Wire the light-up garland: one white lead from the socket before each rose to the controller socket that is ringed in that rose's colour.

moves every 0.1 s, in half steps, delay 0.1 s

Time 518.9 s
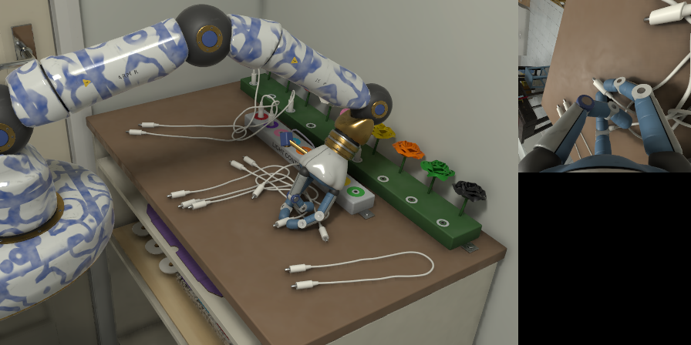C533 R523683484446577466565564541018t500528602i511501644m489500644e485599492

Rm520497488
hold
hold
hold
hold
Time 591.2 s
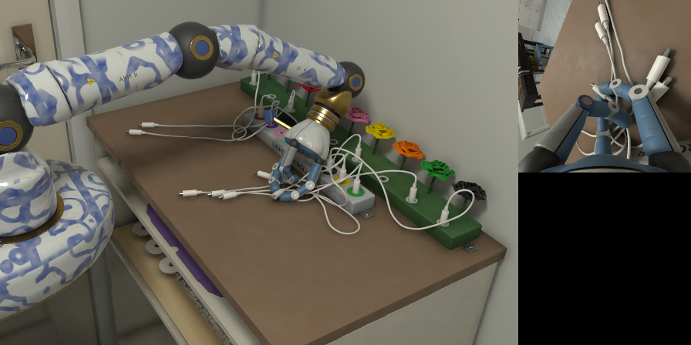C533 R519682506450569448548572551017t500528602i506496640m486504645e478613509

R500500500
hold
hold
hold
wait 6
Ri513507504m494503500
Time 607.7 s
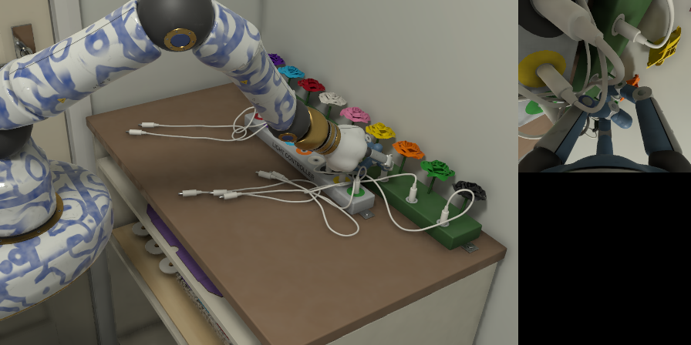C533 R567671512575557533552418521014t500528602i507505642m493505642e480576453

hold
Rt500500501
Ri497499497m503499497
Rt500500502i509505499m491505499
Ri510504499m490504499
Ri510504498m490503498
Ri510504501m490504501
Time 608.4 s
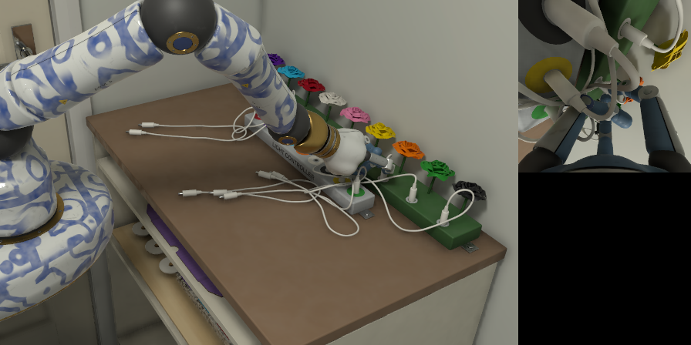C533 R567673512575558533554418522023t500528603i512509641m487509641e480577453

Rt500500499i503501504m498501504
Rt500500498i496497503m504498503
Ri494496503m506496503
Ri497498503m504498503
Rt500500501m501499502
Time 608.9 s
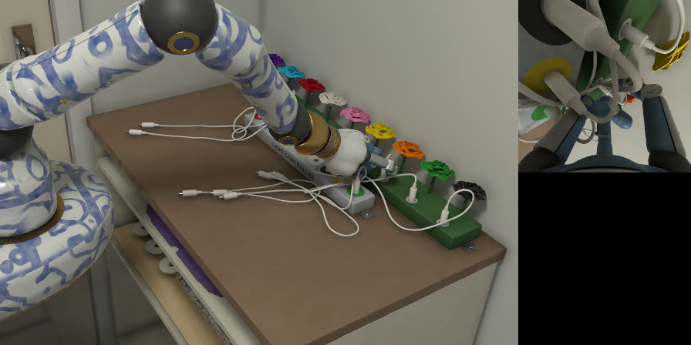C533 R567673512574558533554419522029t500528601i517510644m483510644e480577453

hold
hold
R494492498t500500501
R488482496
R483474492
R479470491
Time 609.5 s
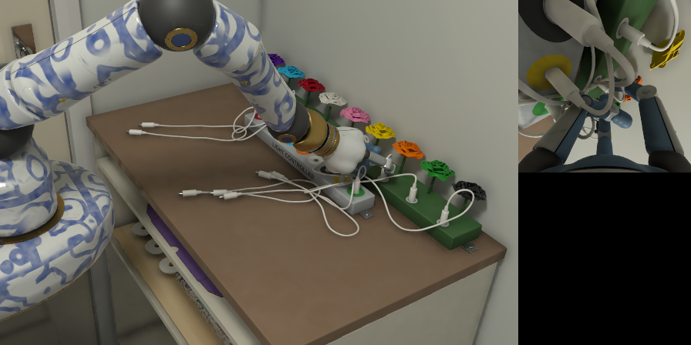C533 R566672512575558533554418522027t500529602i515509647m485509646e479575453

R469462493502502507500
R460458496502506517500
R443464500505512535500
R430474507508518553500
R430480513510522557500
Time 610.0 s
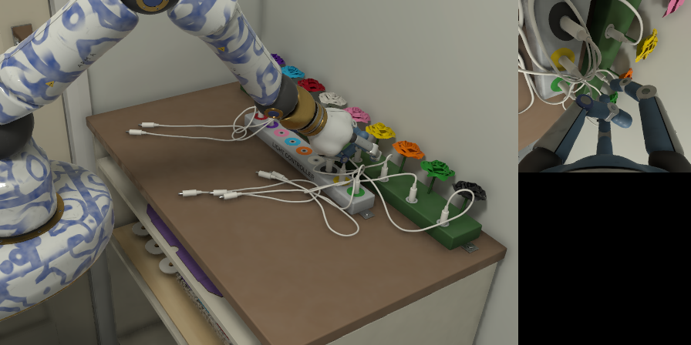C533 R557663510568566531564425517027t500529603i515509647m485509646e469563456

R439482518508522553500e428462627
R443488516505522551500
R439498515500528557500
R432506517497534564500
R428514519491538568500
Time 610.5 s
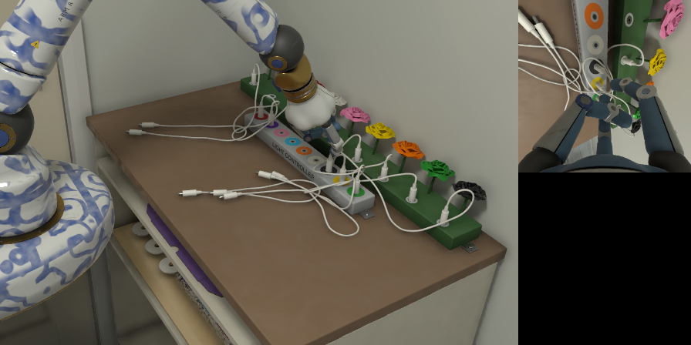C533 R539660514536589527593464496027t500529603i515509647m485509646e454554483

R426520518489538568500
R428538519484538567500
R432556517482538563500
R450560514485526544500
R474554507491514524500
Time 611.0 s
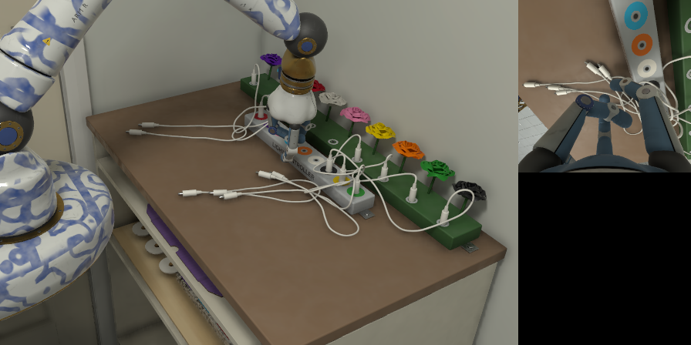C533 R519668519487598514591517463027t500529603i515509647m485509646e459564497

R490534502497506510500
R497516500
hold
hold
R493502502500502500500
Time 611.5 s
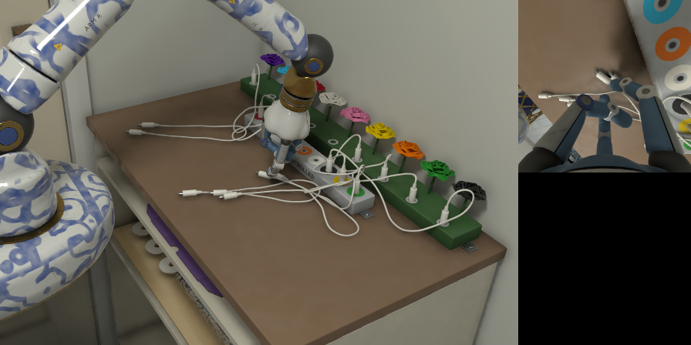C533 R515676520477597512586526456027t500529603i515509647m485509646e463570500

R485506506500504500500
R479512506500506500500
R482516506500506500500
R489516504
R496512502
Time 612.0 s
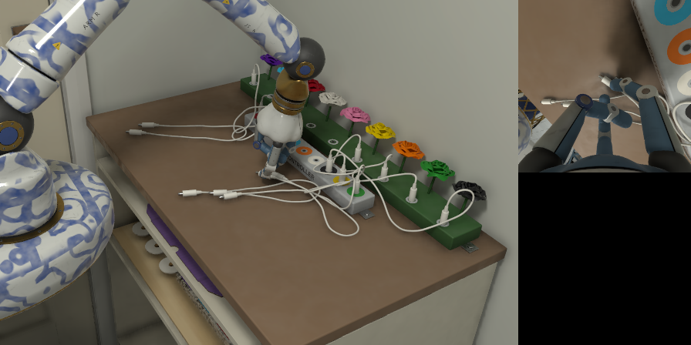C533 R512678521477597512584526453027t500529603i515509647m485509646e462569500

R497508497
R495506493
R495506491
R496504492i499500500
R495504491
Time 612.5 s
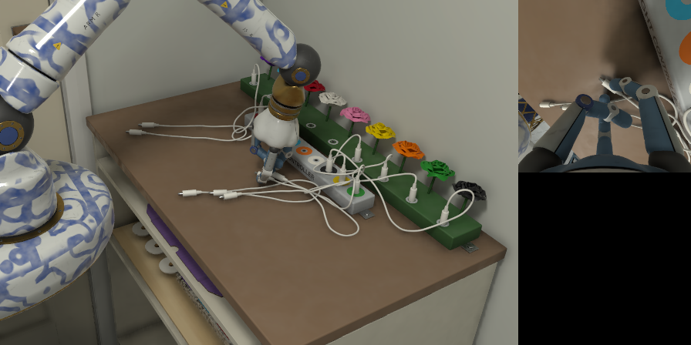C533 R511681520477597513584526453026t500529603i515508646m485509646e462569500

R493506489i499502501
R494506488i499503501
R496504489i499505501
R496504492i501506502
R497502495i502505501
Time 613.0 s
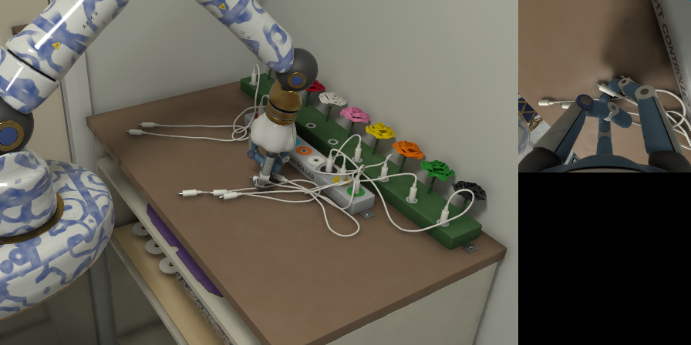C533 R509682518477597513584526453025t500529603i513509647m485509646e462569499

R497502495i503504501
Ri503503501
Ri502502501
Ri501501500
Ri499500500
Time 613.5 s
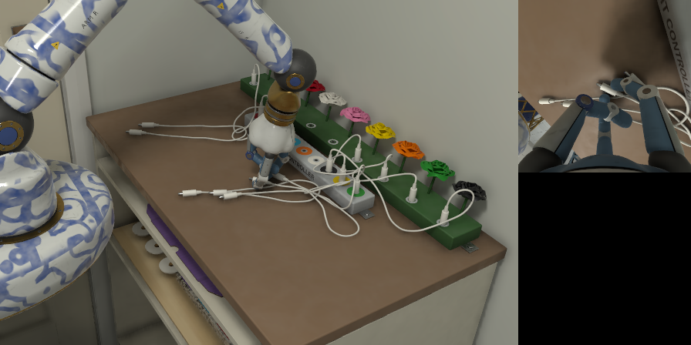C533 R509682517478597513584526453027t500529603i516510647m485509646e461568499

Ri498499500
Ri497498500
R500502500i496498500
hold
Ri498500501
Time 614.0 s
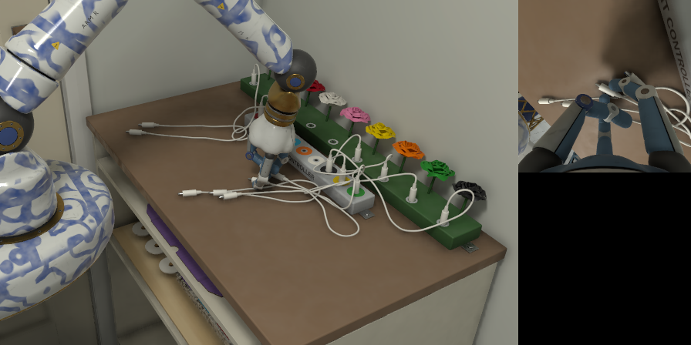C533 R509682517477597513584526453026t500529603i514508646m485509646e462568499

Ri501502501m500500501
Ri503504501
R501502498500492500500i506505500
R501504498500484500500i508506500m500501501
R503504497500482500500i508505500
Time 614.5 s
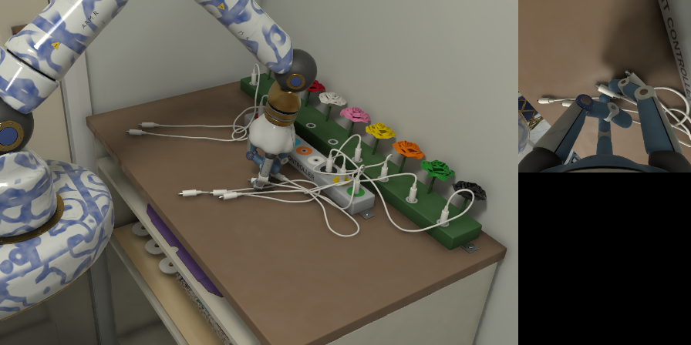C533 R509682517477597512585526453025t500529603i513508647m485508647e462568499

R503504497500482500500m499504501
R501504498500488500500i504502502m498506501
R503504500i501500504m497508501
Ri494496502m495509502
hold
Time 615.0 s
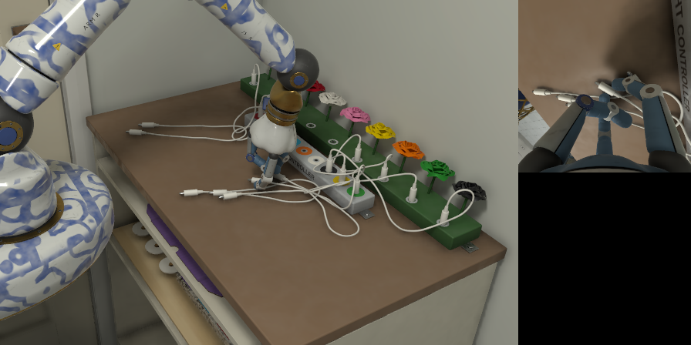C533 R509682516476597509590526465027t500529603i518511645m486508646e462569499

Ri497499500m499497501
Ri499502500m500495501
Ri502504500m499494502
Ri491497498m508492500
Ri481490488m519489488
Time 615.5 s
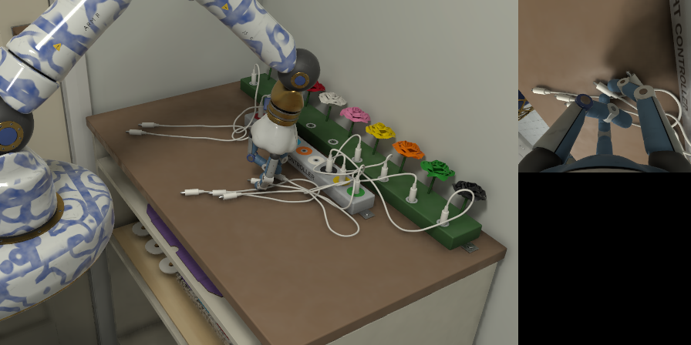C533 R509682516476597509590526465023t500529603i513507646m486506646e463569499

Rm518492488
R499502502i484494490m516498490
Ri485498492m514503493
Rt500500499m514504494
hold
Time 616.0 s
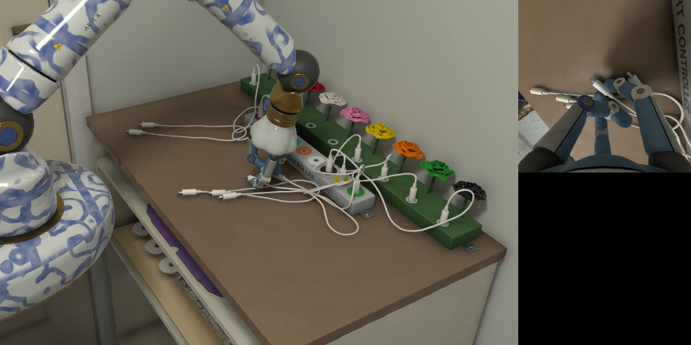C533 R509683516476597509590526465017t500529603i510501644m489498644e463569499

Ri486497492m514503494
Ri486496492
hold
hold
hold
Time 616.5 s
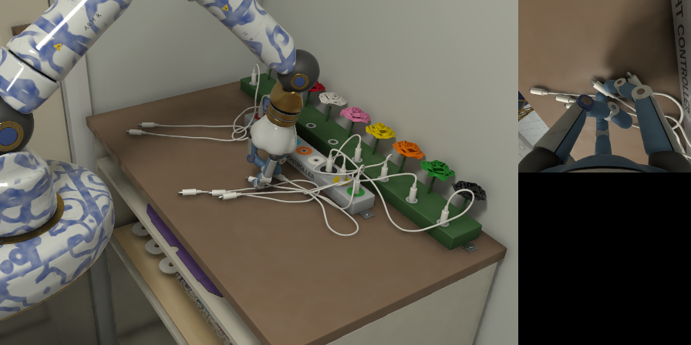C533 R509682516476597509590526465018t500529602i510502644m488501644e463569499

R499482502
R495462506
R485450521498500499500
R474450538
R465470556500500497500
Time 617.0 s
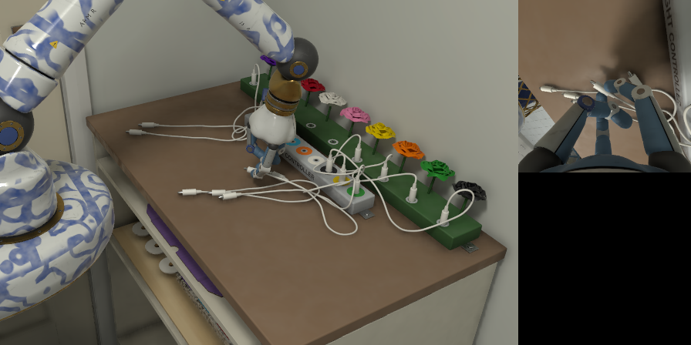C533 R508676518476597509590525465017t500528602i510502644m488501644e459566499

R458496564500500497500
R462528559500500497500
R471550546
R484552526498500499500e502526530
R494542511500498503500e511524519
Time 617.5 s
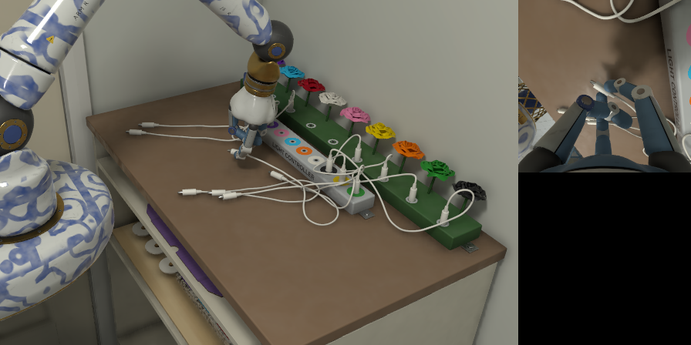C533 R499678532479597508591523465018t500529602i510502644m488501644e453565505

R502522501509500520500e544534497
R508508496517500542500
R509504495521500553500
R509504495522500556500
R507504495523500557500
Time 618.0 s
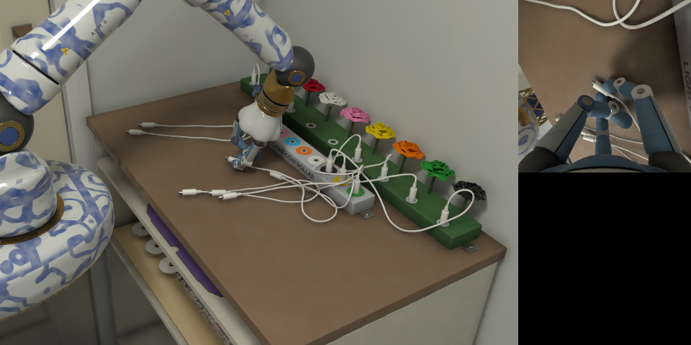C533 R499683534460591515585542467017t500528602i510501644m489501644e466576504

R507506495520500555500
R504504495515500535500
hold
hold
hold
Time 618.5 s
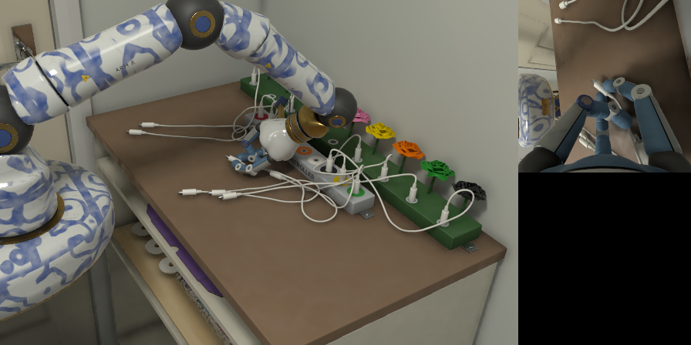C533 R499683533429565527561576477017t500529602i510500644m489501644e481594497

R500500500499500502500t500500501i488499495m513498495
Ri480495487m521494487
Rt500500499
Rm520496487
Ri480497488m520498488
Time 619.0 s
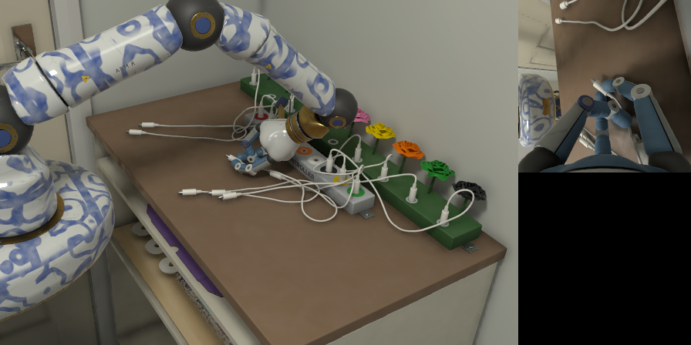C533 R499683533429565527560576477017t500529602i510499643m489499644e481595497

hold
Rt500500501m519499489
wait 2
Ri510506500m491505499
Ri509505499
Ri509505499m491505499
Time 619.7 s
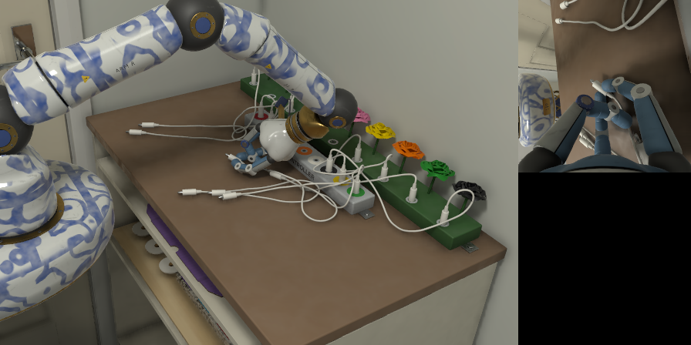C533 R499683533429565527560576477017t500529602i510498642m489499643e481595497

Rt500500499i508506502m493506501
Ri501505504m500505503
Ri496504504m506504504
Ri488504502m514503501
Rt500500501i484505501m516505501
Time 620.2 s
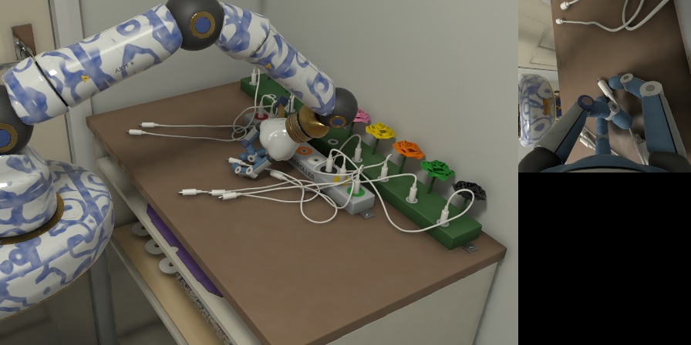C533 R499683533429564527560576477030t500529601i520505643m480505643e481595497

Ri485508500m515507500
Rt500500501i491511502m507509502
Ri495513500m502511501
Ri499514499m497512500
hold
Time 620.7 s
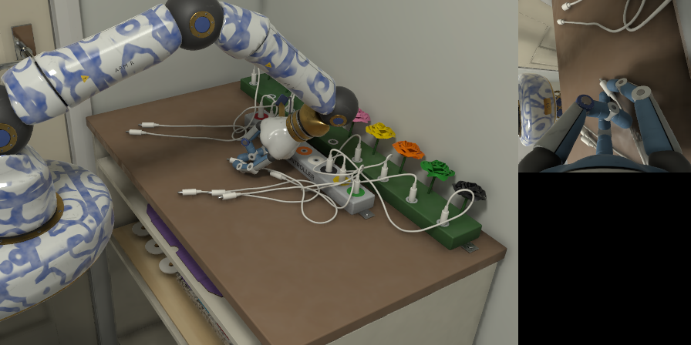C533 R499682533429564527560577477020t500529602i512506647m489506647e481594497

Rt500500499i506501499m493501499
Ri510501500m489500501
Ri513501501m486500502
Ri514505503m487503503
Rt500500501i511508505m491507505
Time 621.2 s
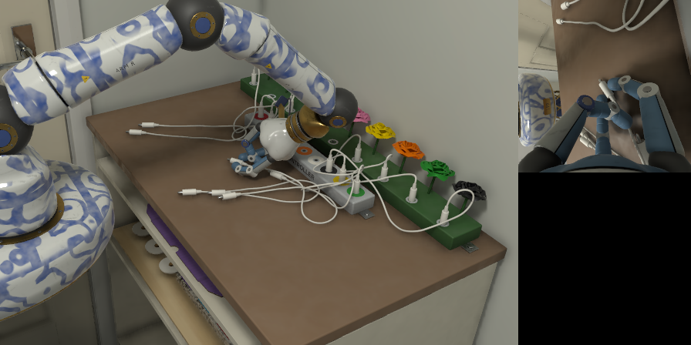C533 R499683533429564527560577477028t500529601i518504644m481504644e481595497

R500500500i503510505m499510505
R500494500i494511504m508512504
R500496497498510499500
R501502496497526495500
R502508494498528493500
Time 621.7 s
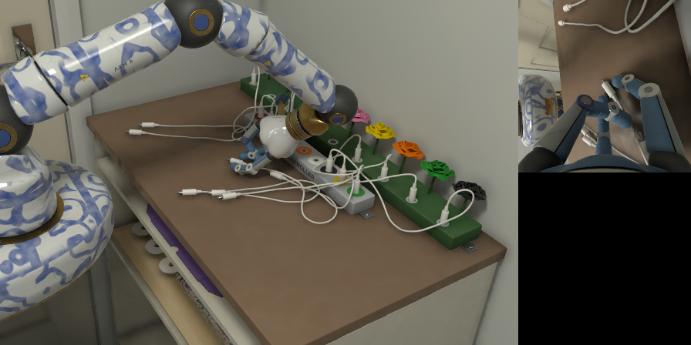C533 R499681533429565529560576475031t500529602i520509648m481509649e480593497

R501514496
R501516498
R500518500i498499496m499500496
Rm496503497
Ri497503496m496507498
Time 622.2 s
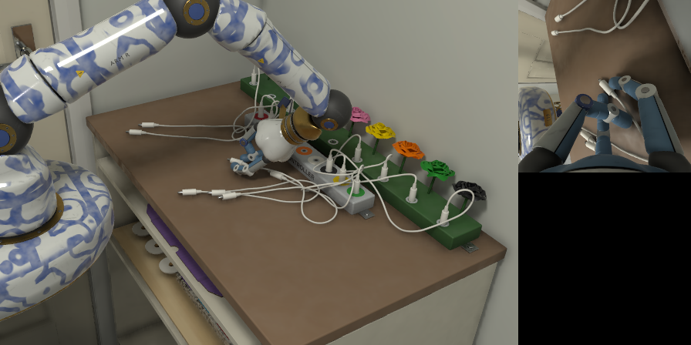C533 R500682533435567537558574468026t500529602i517505646m484505646e479589495

Ri498507499m498511500
R500506500i499511503m499514503
Ri499513505m502516505
hold
Ri503503505m505503503
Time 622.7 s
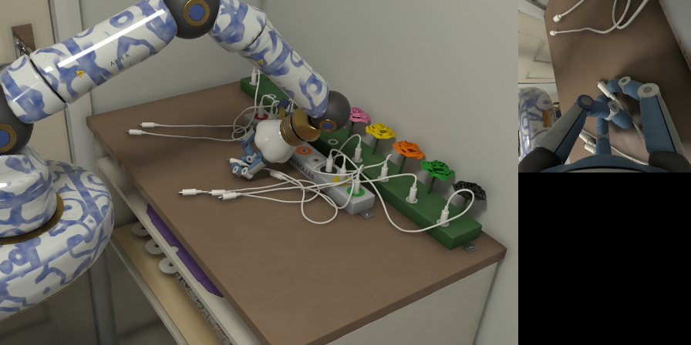C533 R499683533435567537558574468025t500529602i514506643m483505643e479589495

Rt500500499i504504505m506503503
Ri505506505m506505503
Ri507511505m504510503
Rt500500501i492504501m514503498
Ri478496488m523497487
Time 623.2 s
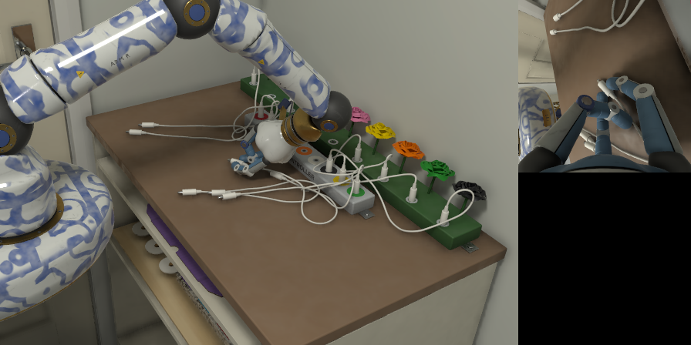C533 R500683532435567537558574467022t500529601i515503646m487503646e479589495

Rm520497488
Ri480499490m517499490
Ri482502492m516501492
Rt500500499
hold
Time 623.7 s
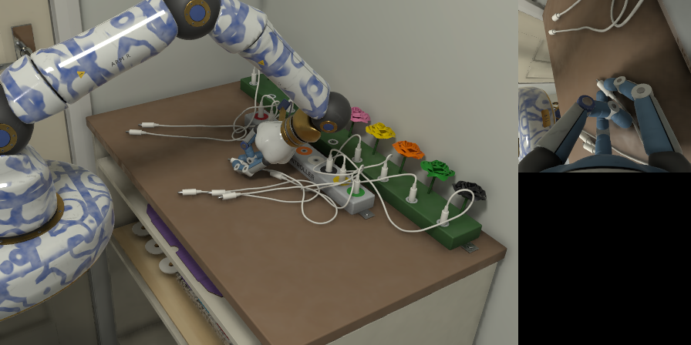C533 R500683533435567536559574467017t500529602i512500645m491500644e479589495

hold
hold
hold
R499480502500500497500
R503454505502498491500
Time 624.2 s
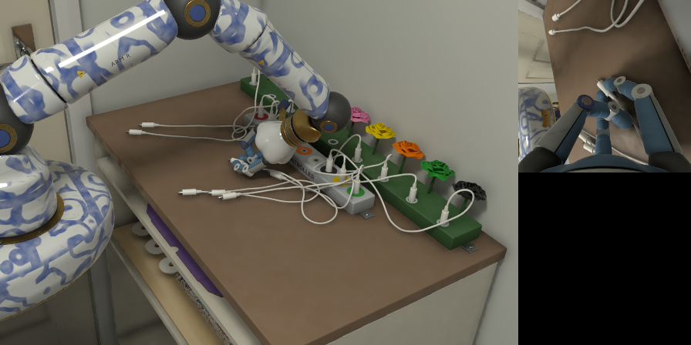C533 R500683533435567536559574467017t500529602i512501645m491501645e479589495

R513426513504494473500
R524414522507490454500
R527422530506486438500
R531440535506484433500
R532458536503482430500
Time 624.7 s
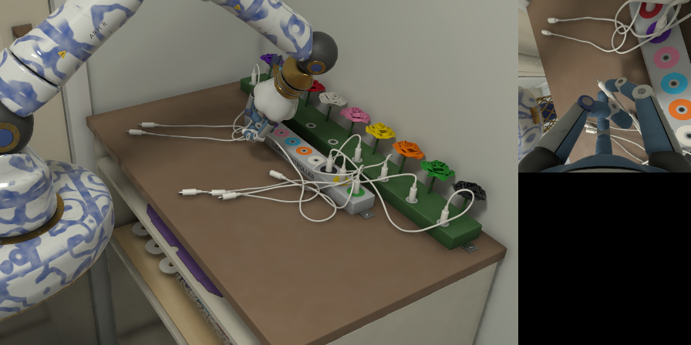C533 R505665538461585535584549476018t500529601i512503645m490502645e467570494

R532468536501480429500
R532476536497480428500
R532484536494480428500
R534490538491480428500
R538494539488480429500
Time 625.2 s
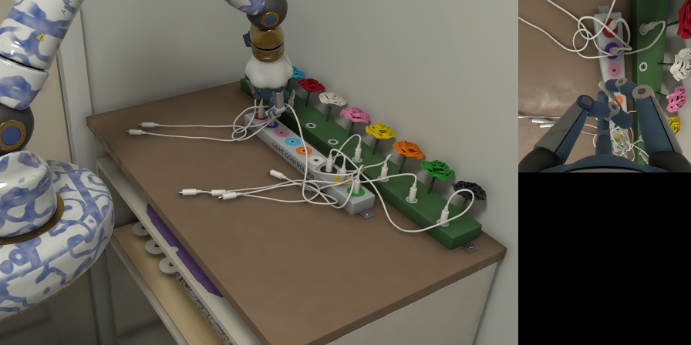C533 R516659547513594530599488493018t500529601i512503645m490502645e448556496

R541502541484482431500
R546512545481482431500
R554528551482484434500
R558540552481488441500
R548544542486492460500
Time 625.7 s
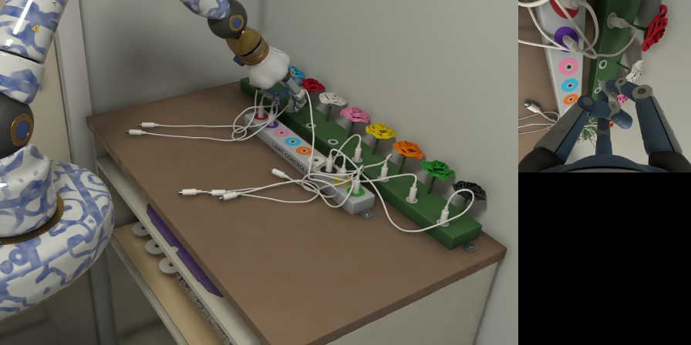C533 R530661558561576523575436514018t500529601i512503645m490502645e436560511

R534538528494496479500
R518524509
hold
R500502500
hold
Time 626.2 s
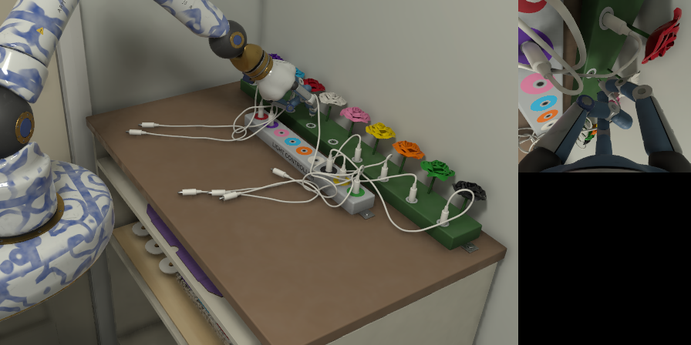C533 R536667563570568522565427520018t500529601i512503645m490502645e433573525

hold
hold
R500504500498500506500
R501508498495500509500
R503508500495500509500
R500510500497500507500
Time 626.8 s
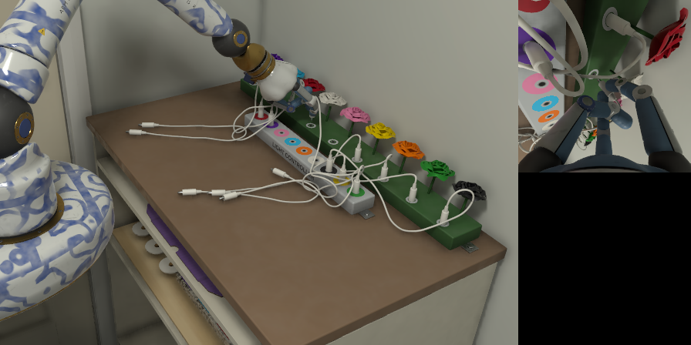C533 R536668563567571520568430521018t500529601i512503645m490502645e435573525

R500512500
R501516498500500503500
R500514500
R497512500
R496510499
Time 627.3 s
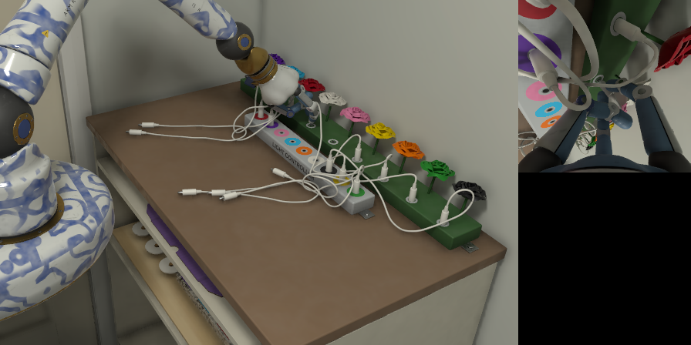C533 R536671563565574520570432521018t500529601i512504645m490502645e437575524

R498512499
hold
R500508500
hold
hold
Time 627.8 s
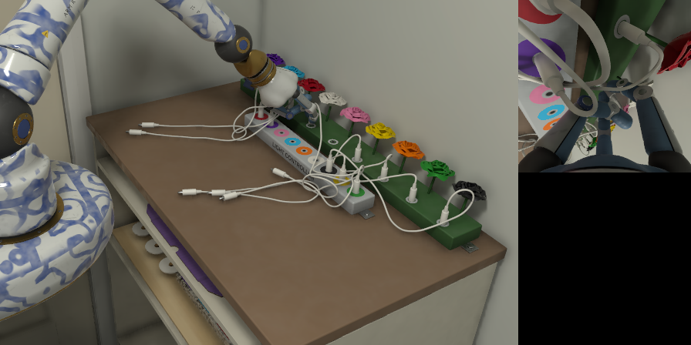C533 R536673563565573520570432521019t500529601i511506645m490504645e437575525

R500508500
hold
R498510499
hold
R500510500
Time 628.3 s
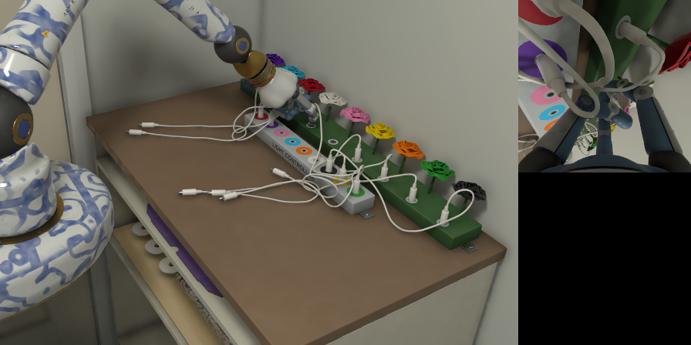C533 R536673563565573520570432521019t500529601i511507645m490505646e437575525

hold
hold
hold
Ri503502500m498502499
Ri507504500m490506500
Ri509505499m491505498
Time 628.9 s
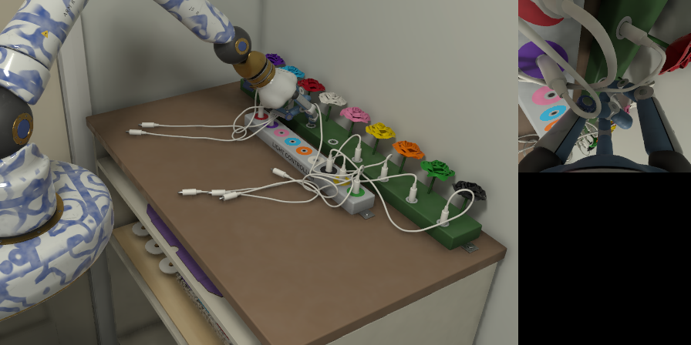C533 R535673563565573520570432521021t500529601i512508646m490506646e437575525

Rt500500501i507503500m490505499
Ri500500501m499500501
Ri497498501m503498502
Ri496497501
hold
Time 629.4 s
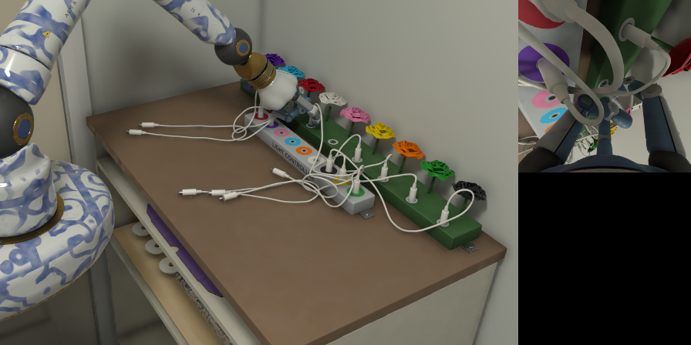C533 R536674563565574520570432521031t500529602i518511646m481511646e438576525

hold
Ri499499500
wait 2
R500484500
R498470499
R497468500m501500501
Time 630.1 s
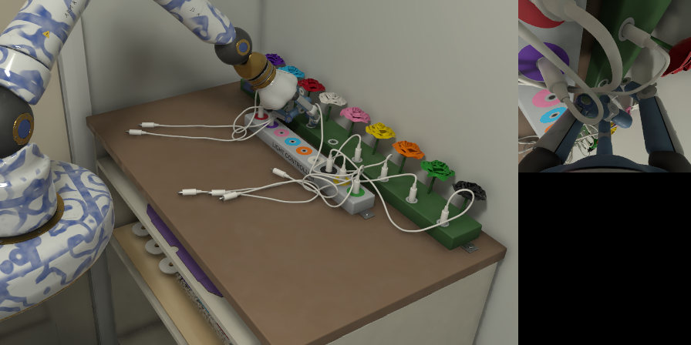C533 R536673563565574520570432521027t500529602i515508646m484509646e437575525

R499476502
hold
R500496500
hold
hold
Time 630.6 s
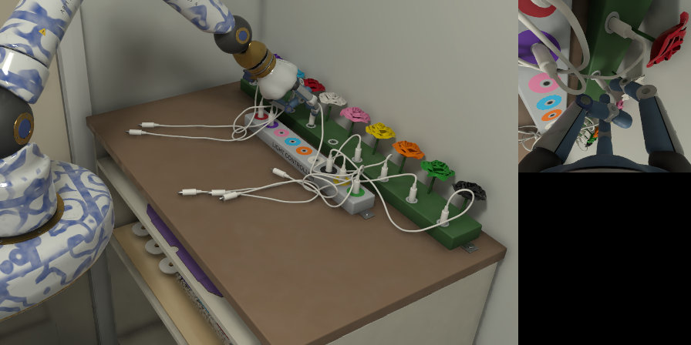C533 R535668563565574520570432521026t500529602i515508646m485509647e436573523

hold
Ri490495499m508495500
Ri481489488m519489488
Ri481489488m519489488
Ri482490486m518490486
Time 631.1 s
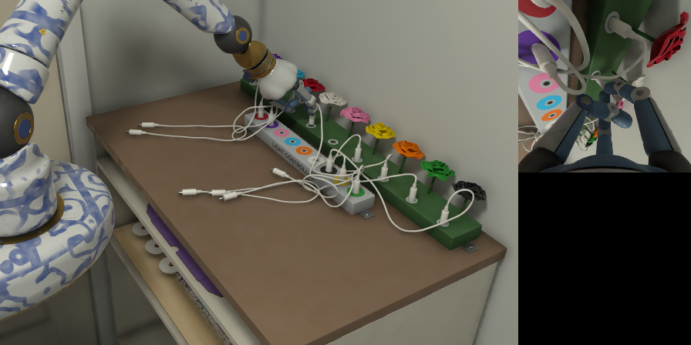C533 R535668563565574520570432521015t500529602i507504644m492504645e436573524

Ri480494486m520493486
Ri480496486m521496486
hold
Rt500500499
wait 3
R500506500
R502510501
R502516501
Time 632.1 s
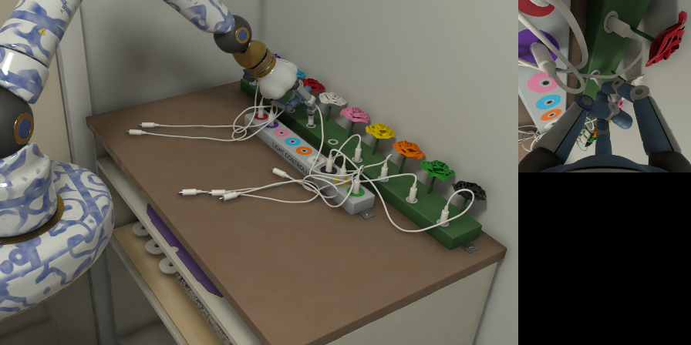C533 R535668563565573520570432521013t500529601i507500642m492500643e436573524

R503518500
R501520498
R500514500
R497514503
hold
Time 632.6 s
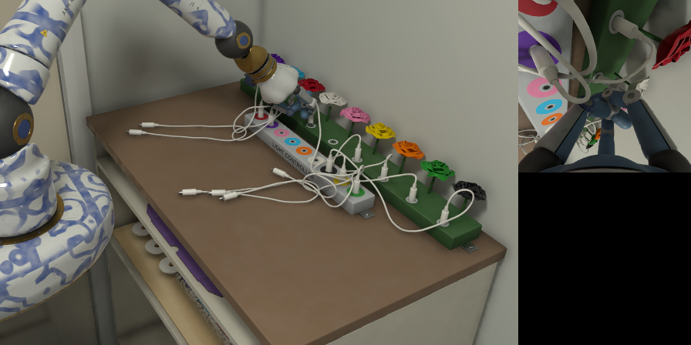C533 R536671563565573520570432521016t500529601i490493628m504505638e437574524

hold
Rt500500501
hold
R500500500
Ri510508511m484503508
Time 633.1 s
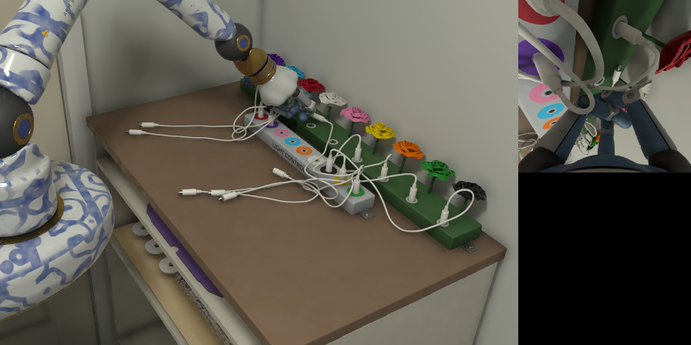C533 R536672563565574520570432521016t500529602i489492627m504504638e437575525

Ri516511514m481505508
Ri517511514m483504507
Rt500500499i518512512
Ri514509507
hold
